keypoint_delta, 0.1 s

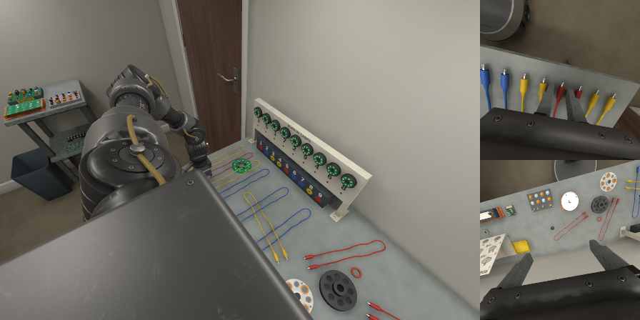R 503 282 -77, 0 100 0, -57 0 82, 110. L -168 745 565, 0 100 0, -57 0 82, 24. Base. Head 55 47. Camera 1559, 0 73 68, 100 0 0

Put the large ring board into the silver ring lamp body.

R500500500 L500500501509500487492501511 B500500500 E499500
